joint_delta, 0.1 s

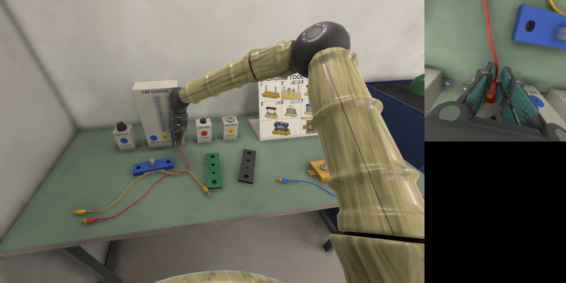R joints 116 13 49 88 -57 -49 55, 822 69 72, 9 18 -98, -1 98 18, 14. Torso joints 666. Base. Camera 133 -12 622, 76 -10 -64, -14 -99 0

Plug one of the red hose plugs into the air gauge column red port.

R497499500498500501499493 B500500500
